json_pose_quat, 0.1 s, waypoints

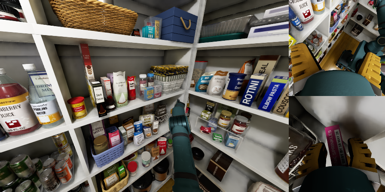R 599 -783 138, 49 -47 -73, -67 -75 3, 46. L 393 276 534, 31 -70 -64, -90 -44 5, 87. Camera 87 -53 659, 76 -52 -38, -57 -82 0
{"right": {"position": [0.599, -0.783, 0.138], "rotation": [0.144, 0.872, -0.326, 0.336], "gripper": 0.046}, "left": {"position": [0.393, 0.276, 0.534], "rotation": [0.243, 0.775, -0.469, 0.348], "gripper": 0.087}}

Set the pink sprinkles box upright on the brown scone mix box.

{"right": {"position": [0.575, -0.767, 0.155], "rotation": [0.144, 0.871, -0.325, 0.339], "gripper": 0.045}}
